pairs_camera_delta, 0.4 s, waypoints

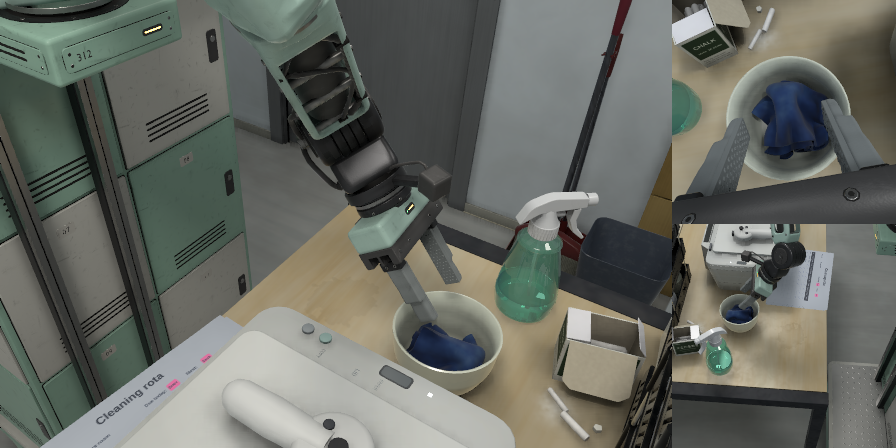R 115 76 670, 50 82 26, -52 53 -68, 60. Camera 606, 1 -79 -61

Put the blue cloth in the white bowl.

position x=-36 y=-58 z=-17 rotation rx=-0.7 ry=+0.9 rz=-0.5
